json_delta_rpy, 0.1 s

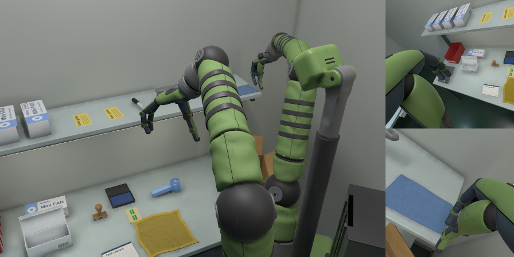R 268 -813 512, -3 2 -100, 73 -68 -3, 17, tips 16 17 147, 15 63 144, 6 35 80. L 361 -13 708, 0 0 -100, -100 0 0, 118, tips 15 27 141, 23 -110 144, 6 -110 144. Camera 14 813 1283, 28 -80 -53, -94 -34 1

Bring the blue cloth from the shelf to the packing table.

{"right": {"position": {"x": 3.4, "y": -2.3, "z": -4.0}, "grip": 0.10, "thumb": {"thumb_x": 0.0, "thumb_y": 1.2, "thumb_z": 0.0}, "index": {"index_x": 0.0, "index_y": -1.1, "index_z": 0.0}, "middle": {"middle_x": -0.8, "middle_y": 0.8, "middle_z": -3.3}}}
